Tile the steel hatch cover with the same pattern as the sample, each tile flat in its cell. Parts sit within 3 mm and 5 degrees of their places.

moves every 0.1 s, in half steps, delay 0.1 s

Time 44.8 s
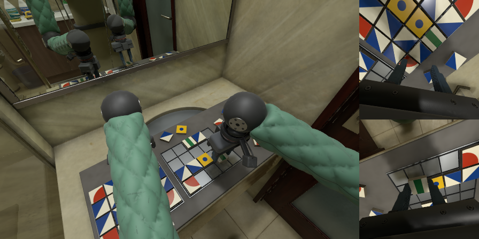C545 R528616320493599513412500452039e640590254 L466617319500600500410500544054e509588204

R478500464497488501500
R491500484497494501500
R501498496500498500500
hold
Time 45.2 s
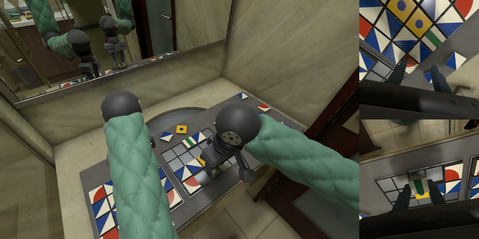C545 R524617314492599512417500445039e638590253 L466617319500600500410500544054e509588204

hold
R502498501
hold
R504498501 L504496500
hold
R504498500
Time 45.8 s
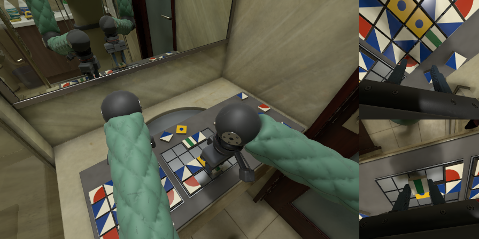C545 R524617314493599512417500445039e638590253 L466617319500600500410500544054e509588204

hold
hold
hold
R503516499
R502532501
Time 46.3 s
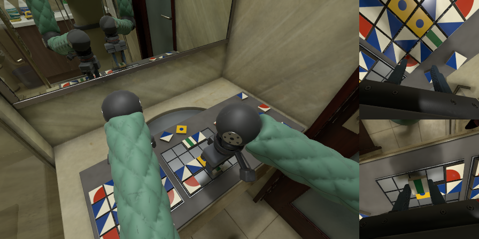C545 R524617314492599512417500445039e639590253 L466616319500600500410500544054e509588204

R504528501
R503514499
R503504499
R503500499500498500515
